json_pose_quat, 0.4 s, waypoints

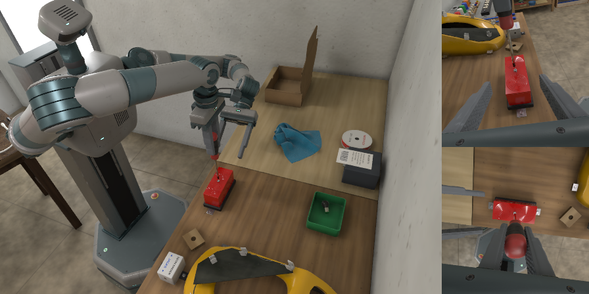R 544 39 234, 0 -1 -100, 12 -99 1, 29. L 531 132 127, 11 -86 -50, -99 -13 0, 85. Base. Camera 978 -519 875, -43 60 -67, 85 52 -9
{"right": {"position": [0.544, 0.039, 0.234], "rotation": [0.003, 0.998, 0.058, 0.001], "gripper": 0.029}, "left": {"position": [0.531, 0.132, 0.127], "rotation": [0.328, 0.652, -0.572, 0.374], "gripper": 0.085}, "base": [0.000, 0.000, 0.000]}

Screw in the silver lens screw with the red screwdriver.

{"right": {"rotation": [0.000, 0.796, 0.606, -0.001], "gripper": 0.019}, "left": {"position": [0.530, 0.132, 0.126], "rotation": [0.325, 0.654, -0.572, 0.374]}, "base": [0.000, -0.001, 0.000]}
